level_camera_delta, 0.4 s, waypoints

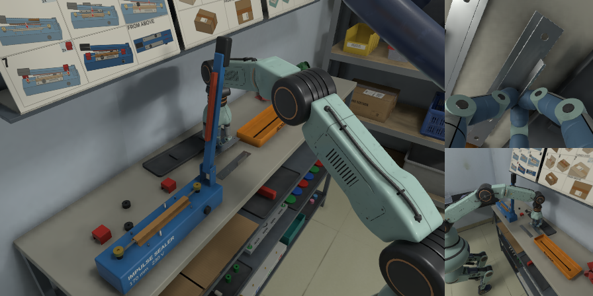R -8 611 914, 0 100 -1, -81 1 59, 0, tips 0 -8 145, 4 4 145, -6 4 145. Base. Camera 1489, 1 57 82, 100 -1 0

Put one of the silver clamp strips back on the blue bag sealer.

R549459362487508523549t500533474i464477456m537478458
